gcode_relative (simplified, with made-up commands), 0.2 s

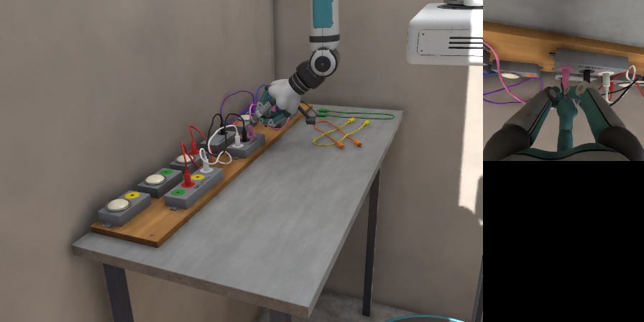R 577 -52 84, 74 9 -66, 43 69 58, 23, tips 0 21 113, -5 5 130, 8 12 146, 16 -17 85, -13 -4 147. Base. Camera 78 1074 473, 41 -83 -38, -91 -42 -5

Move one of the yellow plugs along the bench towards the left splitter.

G91 G1 X-31.3 Y-21.9 Z21.7 A0.2 B1.7 C-2.7 S24.7
M100 (thumb) 0.0 0.6 1.0
